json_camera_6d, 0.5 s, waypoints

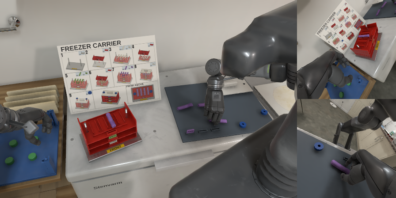R 282 86 1004, 0 72 69, -6 69 -72, 14, tips 15 26 124, 15 67 125, 7 44 74, -10 41 66, -21 39 60. L -333 115 732, 0 72 70, -24 68 -70, 31, tips 15 -24 124, 23 -70 125, 6 -70 125, -10 -40 66, -21 -39 60. Base. Camera 782, 0 -72 -69
{"right": {"position": [0.282, 0.086, 1.004], "rotation": [0.998, 0.040, -0.044, -0.059, 0.688, -0.723], "gripper": 0.014, "thumb": [0.015, 0.026, 0.124], "index": [0.015, 0.067, 0.125], "middle": [0.007, 0.044, 0.074], "ring": [-0.010, 0.041, 0.066], "little": [-0.021, 0.039, 0.060]}, "left": {"position": [-0.333, 0.115, 0.732], "rotation": [0.971, 0.166, -0.174, -0.240, 0.675, -0.697], "gripper": 0.031, "thumb": [0.015, -0.024, 0.124], "index": [0.023, -0.070, 0.125], "middle": [0.006, -0.070, 0.125], "ring": [-0.010, -0.040, 0.066], "little": [-0.021, -0.039, 0.060]}, "base": [0.000, 0.000, 0.000]}

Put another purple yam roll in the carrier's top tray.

{"right": {"position": [0.282, 0.087, 1.005], "rotation": [0.998, 0.040, -0.043, -0.059, 0.689, -0.723], "gripper": 0.007, "thumb": [0.015, 0.031, 0.124], "index": [0.015, 0.062, 0.125], "middle": [0.007, 0.043, 0.074], "ring": [-0.010, 0.040, 0.065], "little": [-0.021, 0.039, 0.059]}, "left": {"position": [-0.333, 0.115, 0.732], "rotation": [0.971, 0.166, -0.174, -0.240, 0.676, -0.697], "gripper": 0.031, "thumb": [0.015, -0.024, 0.124], "index": [0.023, -0.070, 0.125], "middle": [0.006, -0.070, 0.125], "ring": [-0.010, -0.040, 0.066], "little": [-0.021, -0.039, 0.060]}, "base": [0.000, 0.000, 0.000]}
